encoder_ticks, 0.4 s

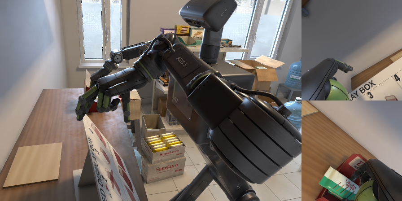R joints 66 110 -79 111 89 -39 7, 351 -528 112, -1 0 -100, 100 -5 -1, 26, tips 15 17 124, 15 73 125, 6 44 63, -10 42 56, -22 42 51. L joints 117 51 -78 138 73 -99 86, 391 157 331, 25 2 -97, -97 -5 -25, 96, tips 16 12 123, 23 -101 126, 6 -106 126, -10 -40 66, -21 -39 59. Torso joints 443. Base. Camera 443 634 597, -30 -86 -42, -95 30 7
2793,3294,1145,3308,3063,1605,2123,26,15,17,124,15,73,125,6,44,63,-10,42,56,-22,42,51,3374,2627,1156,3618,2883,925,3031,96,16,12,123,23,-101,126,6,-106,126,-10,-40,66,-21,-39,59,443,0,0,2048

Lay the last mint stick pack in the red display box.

2799,3293,1129,3207,3167,1609,1989,11,16,28,122,16,62,123,6,44,63,-10,42,56,-21,41,52,3374,2630,1157,3619,2883,926,3029,96,16,11,124,23,-105,124,6,-107,126,-10,-40,65,-21,-39,59,443,0,0,2048
